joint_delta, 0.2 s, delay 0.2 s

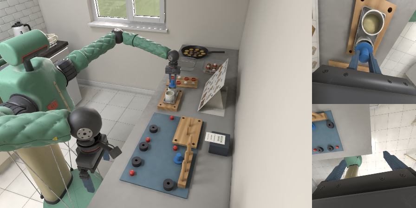R joints -14 124 24 106 123 -86 26, 654 -486 1312, 0 0 -100, 0 -100 0, 110. L joints 112 73 -118 97 -85 82 -67, 735 591 1018, 0 0 -100, -100 0 0, 27. Torso joints 689. Base. Camera 935 -865 1900, -18 78 -60, 98 21 -3

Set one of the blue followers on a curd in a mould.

R501500500501500500500500 L498501500500499498500495 B500500500
